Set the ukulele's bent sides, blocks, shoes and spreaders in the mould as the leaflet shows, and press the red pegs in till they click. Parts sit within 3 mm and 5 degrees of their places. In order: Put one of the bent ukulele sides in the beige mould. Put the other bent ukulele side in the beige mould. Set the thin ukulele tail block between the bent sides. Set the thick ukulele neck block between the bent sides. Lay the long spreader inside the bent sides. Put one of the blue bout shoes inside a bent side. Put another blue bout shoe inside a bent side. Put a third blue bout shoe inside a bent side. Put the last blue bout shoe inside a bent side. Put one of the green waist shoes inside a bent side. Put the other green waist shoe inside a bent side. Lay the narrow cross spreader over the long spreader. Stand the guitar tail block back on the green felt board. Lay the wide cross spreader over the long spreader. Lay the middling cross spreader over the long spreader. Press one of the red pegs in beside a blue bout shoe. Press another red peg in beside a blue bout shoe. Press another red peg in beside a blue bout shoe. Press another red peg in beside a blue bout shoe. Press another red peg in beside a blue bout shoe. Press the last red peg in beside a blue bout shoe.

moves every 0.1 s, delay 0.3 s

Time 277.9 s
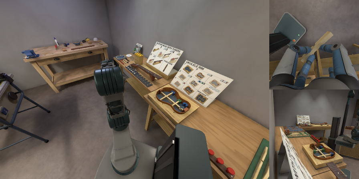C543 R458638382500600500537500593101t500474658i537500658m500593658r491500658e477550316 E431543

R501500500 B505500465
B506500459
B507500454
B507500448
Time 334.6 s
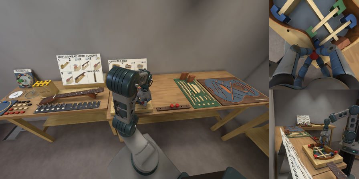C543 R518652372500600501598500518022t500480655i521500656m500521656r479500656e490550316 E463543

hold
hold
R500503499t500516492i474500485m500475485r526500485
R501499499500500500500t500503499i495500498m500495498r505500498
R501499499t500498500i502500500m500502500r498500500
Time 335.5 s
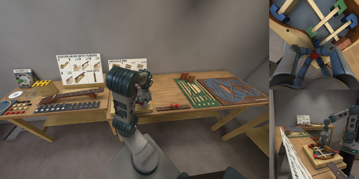C543 R518652371500600501598500518026t500478656i523500656m500523656r478500656e490550315 E463543

R500488500m500501500r498500500
R500486500t500497501i502500501m500503501r497500501
R502484500t500496501i503500501m500503501r496500501
R512482500500502500500t500496501i504500501m500503501
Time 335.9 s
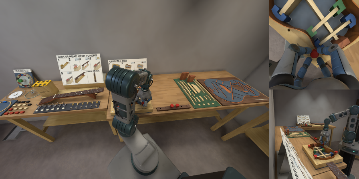C543 R518650371500600501598500518032t500475656i526500656m500526656r475500656e489550314 E463543

R525483500500506500500t500497501m500503501r497500501
R543491500500512500500
R556499500499517500500
R563503500499521501500i501500500
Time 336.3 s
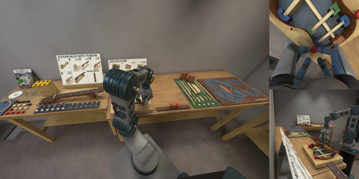C543 R520643371500600502599499517038t500471657i528500657m500528657r472500657e489550312 E463543

R564505500500524500500
R564505499500525499500
R564505499500525499500
R564505499500525500500
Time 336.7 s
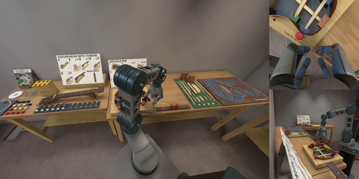C543 R541642371500600501600500494041t500470657i530500657m500530658r470500657e498550319 E463543

R564505499500524500500
R561506499500521500500e544514518
R556507500500517499500e541514515
R542509500500512499500
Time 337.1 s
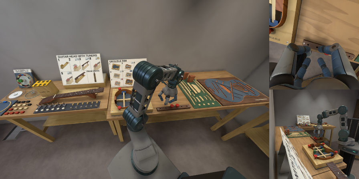C543 R568644371500600500591500459041t500470657i530500657m500530658r470500657e515552329 E463543

R529509500501507499500
R514507500501503499500
hold
hold
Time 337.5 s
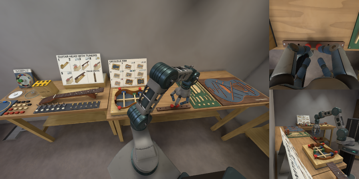C543 R591647370499600499578500437041t500470657i531500657m500530658r470500657e533557335 E463543

hold
R498506503
R498514506
R498520506
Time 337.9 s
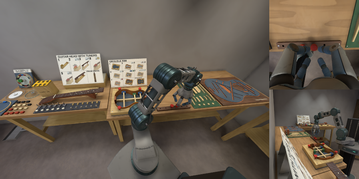C543 R595648370500600500576500435041t500470657i531500657m500530658r470500657e536559336 E463543

R499522503500501500500
R499519501
R500514500
R500507500
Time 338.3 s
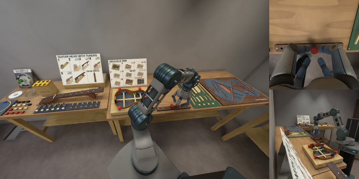C543 R594653372500600500576500435041t500470657i531500657m500530658r470500657e537560337 E463543

hold
R500500500
hold
hold
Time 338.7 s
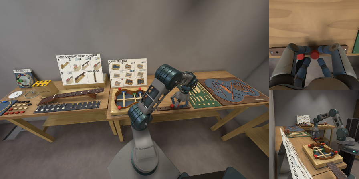C543 R594659372500600500575500434041t500470657i531500657m500530658r470500657e539561339 E463543

Rt500510500i490500500m500495500r505500500
hold
Rt500505500i495500500m500494500r505500500
Rt500502500i496500500m500494500r505500500
Rm500497500r505500500
Rt500505498i493500497m500492497r507500497
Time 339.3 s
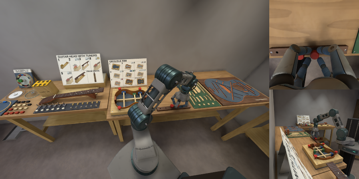C543 R594659372500600500575500434031t500477657i524500658m500527658r473500657e539561339 E463543

Rt500513493i480500489m500480489r519500490
Rt500518490i473500483m500472483r526500484
Rt500515492i476500487m500475486r523500487
Ri476500487m500475486r524500487
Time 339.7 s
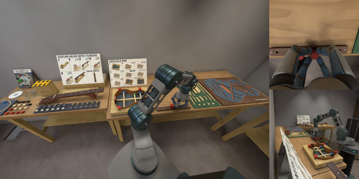C543 R594659372500600500575500434027t500479657i522500658m500524658r476500658e539561339 E463543

Rt500516492i474500485m500472484r526500485
Rr527500484
hold
R500498500
R500489500
R499476500
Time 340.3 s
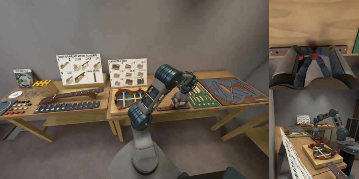C543 R594659372500600500575500434023t500481656i520500656m500523657r478500657e539561339 E463543

R494462502500499500500
R488455505
R471462512501498501500
R455475519501497502500
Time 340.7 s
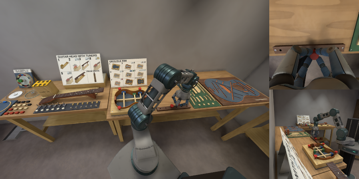C543 R594653372500600500575500434023t500481656i520500656m500523657r478500657e537560338 E463543

R445488523501496503500
R443496524502496504500
R443500524502496504500
R443500524502496503500
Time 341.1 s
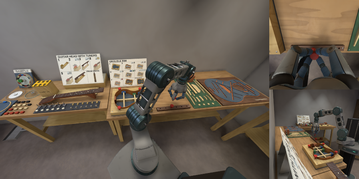C543 R580639378499600502578502437023t500481656i520500656m500523657r478500657e527556335 E463543

R442500525502496503500
R443500525503495504500
R443500524503495504500
R443500524503495504500
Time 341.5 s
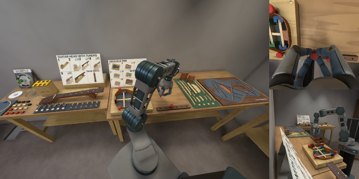C543 R556639389495600504581507442023t500481656i520500656m500523657r478500657e515554334 E463543

R443500524502495504500
R443500524502495504500
R444501525502496504500
R443500524502496504500i474501485r526501485
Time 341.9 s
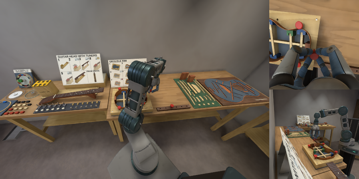C543 R532638399490599507585513448023t500481656i520500656m500523657r478500657e507554334 E463543

R443500524502496504500i474501485r526501485
R444501524502496504500i474501485r527501485
R448505523502497503500i474501484r527501484
R456509520502497502500t500515492i474501484r527501484
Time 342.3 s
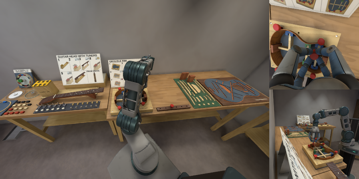C543 R508639409484598508587518454023t500481656i520500656m500523657r478500657e501555337 E463543

R472513512i474501485r527501484
R488516505i474501485m499471483r527501484
R498511501t500516492i474502484r527502484
Ri473502484r527502484
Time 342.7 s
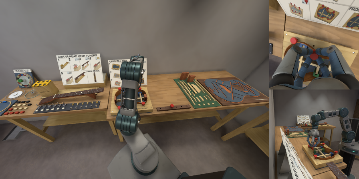C543 R487641418481598509588521458023t500481656i520500656m500523657r478500657e496558343 E463543

R501500500i473502484m499471483r528502484
R501500500i473502484m499471483r528502484
Ri474502484m499471483r527502484
R501501500500500501500i474502485m499471483r527502484
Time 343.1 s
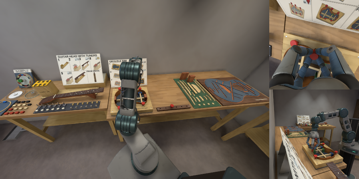C543 R486645419480598510588522458023t500481656i520500656m500523657r478500657e495559345 E463543

R501503500i474502485m499471483r527502484
R501505501i474502485m499471483r527502484
R500506501500500501500i474502485m499471483r527502484
R500506500i474502485m499471483r527502484
R500506500i474502485m499471483r527502484
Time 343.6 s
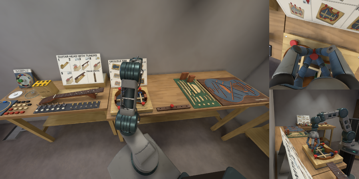C543 R486645419480597510588523458023t500481656i520500656m500523657r478500657e495559345 E463543

R500505500i474502485m499471483r527502484
R500505500i474502485m499471483r527502484
R503503499499500499500i474502485m499471483r527502484
R503503498498500497500i474502485m499471483r527502484
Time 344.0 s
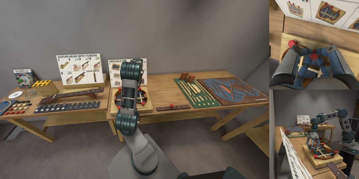C543 R486648419479597510588523458023t500481656i520500656m500523657r478500657e496560346 E463543

R500503500497500493500t500515492i474502484m499471482r527502483
R496501502495500490500i474502485m499471483r527502484
R494501502494500489500i473502484m499470482r528502483
R494502503495500489500t500516492i472502483m499469481r529502483
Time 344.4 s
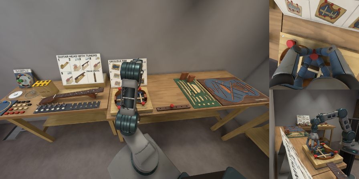C543 R487649419480598509588522458023t500481656i520500656m500523657r478500657e495560347 E463543

R494503502496500490500i472502483m499469481r529502482
R496504501i472503483m499469481r529502482
R498506501i472503483m499469481r529503482
R499508500i472503483m499469481r529503482
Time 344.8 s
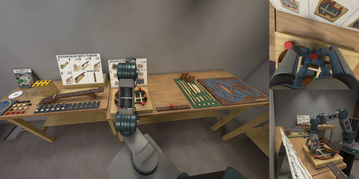C543 R485650420494600502590507457023t500481656i520500656m500523657r478500656e490562350 E463543

R499508500i472503483m499469481r529503482
R499509500i472503483m499469481r529503482
R499510500i472503483m499469481r529503482
R499511500t500517492i471503483m499469481r529503482
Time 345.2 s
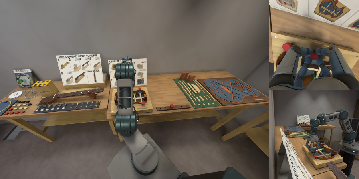C543 R484651420499600500590501457023t500481656i520500656m500523657r478500656e487563352 E463543

R500510500i471503482m499468480r530503481
Ri471503482m499468481r530503482
Rt500519490m500469482r529500483
hold
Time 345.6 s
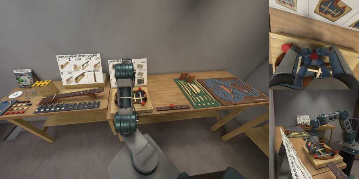C543 R484652420499600500590501457023t500481656i520500656m500523657r478500656e487564352 E463543

hold
R500505499t500510495i485500492m500484492r515500492
R500501498500500500500t500499500i501500500m500499500r501500500
R500501498t500498500i502500500m500502500r498500500
R500500498t500496500i504500500m500504500r496500500
R500499499t500493500i507500500m500506500r493500500
R500496499t500491501i508500500m500506500r493500501
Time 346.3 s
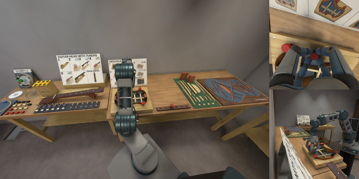C543 R484652420499600500590501457025t500480656i521500657m500524657r477500656e487564351 E463543

R500491500t500494501m500503500r497500501
R500488500i503500501
R500485500
R502484499
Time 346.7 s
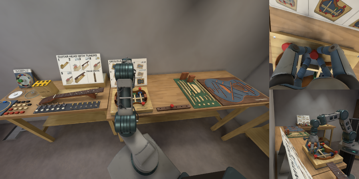C543 R484651420499600500590501457038t500472657i528500657m500529657r471500657e487563351 E463543

R510482495
R521483490500501500500r499500500
R536489482500503500500e510491483
R547496476500504500500
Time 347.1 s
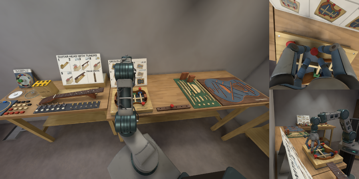C543 R484646419499600501590501457042t500470657i531500658m500530657r470500657e487562349 E463543

R552501473500504500500
R554503472499504500500
R554504472499504500500
R554504472499505499500
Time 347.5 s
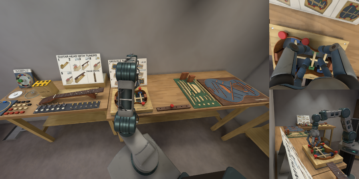C543 R498641413499600501589502454042t500470657i531500658m500530657r469500657e492558342 E463543

R554504472499505499500
R554503472499505499500
R554503472500505500500
R554504472499505500500
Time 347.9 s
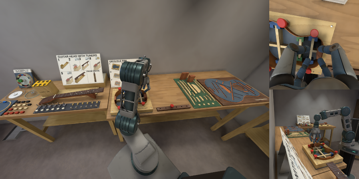C543 R520642401499600501586502449042t500470657i531500658m500530657r469500657e498554335 E463543

R554504472499505499500
R554504473499505499500
R553503472500505499500
R553503472500505500500
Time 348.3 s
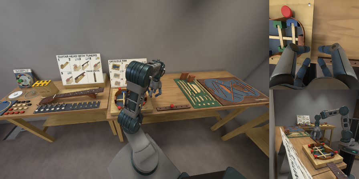C543 R543644389499600501582502443042t500470657i531500658m500530657r469500657e506553332 E463543

R551504474500504500500
R547505476499503499500
R536508482499502499500
R523509488
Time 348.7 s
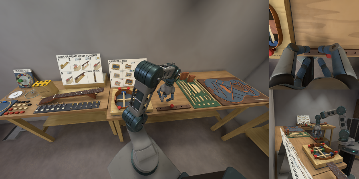C543 R566645377499600501578501437042t500470657i531500658m500530657r469500657e516553332 E463543

R510506494500501500500
R503502498
hold
hold
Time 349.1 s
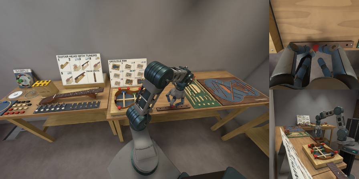C543 R581648369499600500576501435042t500470657i531500658m500530657r469500657e526555333 E463543

R500506505500500499500
R500513508
R499520507
R500522503
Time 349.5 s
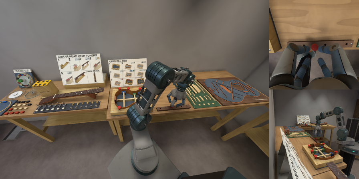C543 R582649368499600500575501434042t500470657i531500658m500530657r469500657e527555333 E463543

R500519501
R500513500500500499500
R500507500
hold
